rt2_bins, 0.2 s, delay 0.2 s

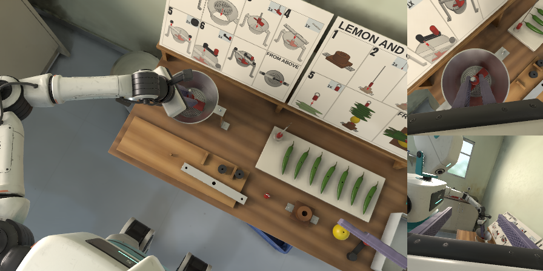R 330 -268 1265, 9 99 -7, 98 -8 16, 128. L 565 150 878, 35 -22 -91, -53 -85 0, 22. Base. Camera 283 -59 1915, 19 11 -97, 51 -86 0

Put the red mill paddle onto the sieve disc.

0 128 128 128 128 128 128 0 128 128 128 128 127 128 170 128 128 128
